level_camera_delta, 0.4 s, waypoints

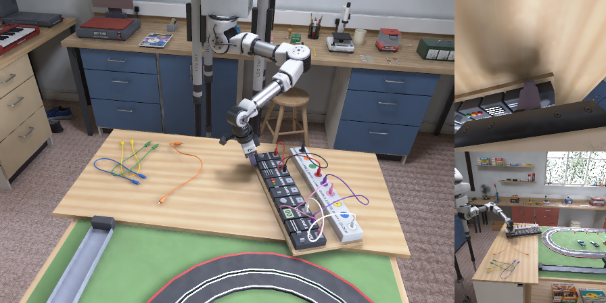R 124 858 1125, 32 95 6, -18 0 98, 0. Base. Camera 890, 1 58 81, 100 -2 0

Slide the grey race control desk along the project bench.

R548500511501509497500
